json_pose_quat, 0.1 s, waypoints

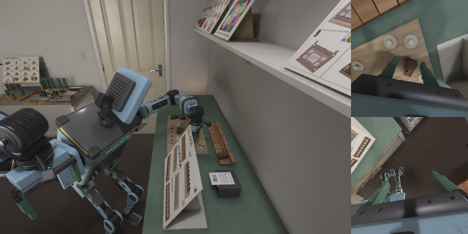R 376 -381 385, 0 0 -100, 0 -100 0, 110. L 475 380 87, 0 1 -100, -10 -100 -1, 58. Base. Camera 794 -489 793, -41 76 -51, 88 47 0
{"right": {"position": [0.376, -0.381, 0.385], "rotation": [0.000, 1.000, 0.000, 0.000], "gripper": 0.110}, "left": {"position": [0.475, 0.380, 0.087], "rotation": [0.006, -0.999, 0.049, 0.000], "gripper": 0.058}, "base": [0.000, 0.000, 0.000]}

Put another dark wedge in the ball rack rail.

{"right": {"position": [0.376, -0.380, 0.385]}, "left": {"position": [0.429, 0.379, 0.069], "rotation": [0.005, -0.994, 0.110, 0.004]}, "base": [0.000, -0.001, 0.000]}
